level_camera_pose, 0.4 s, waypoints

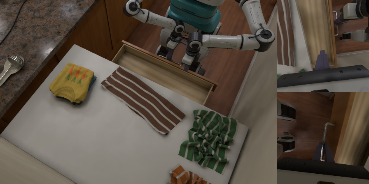R 194 1399 918, -15 95 -27, -46 -31 -83, 12. L 265 1210 735, 0 100 0, 49 0 87, 0. Base. Camera 2121, 0 90 44, 100 0 0
R549850480485595473454469417012 L566803434500600500549500587000 B500500500

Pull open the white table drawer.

R550849482487596477453473416000 L566803434500600501549499587000
